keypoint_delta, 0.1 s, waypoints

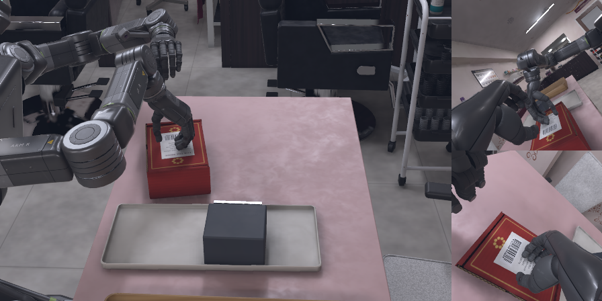R -156 815 1336, -24 97 6, 97 23 11, 28, tips 15 25 125, 21 68 125, 4 68 124, -12 70 122, -27 72 109. L -178 728 1473, 10 67 -74, -9 74 66, 42, tips 15 -18 125, 21 -75 125, 4 -75 125, -12 -76 122, -28 -78 110. Base. Camera 908, -1 54 84, 100 3 0

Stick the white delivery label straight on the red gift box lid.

R500498501494499499502502499t500500500i500502501m500501501r500500500l500500500 L501501501499503501500496496t500500500i500500500m500500500r500500500l500500500 B500500500
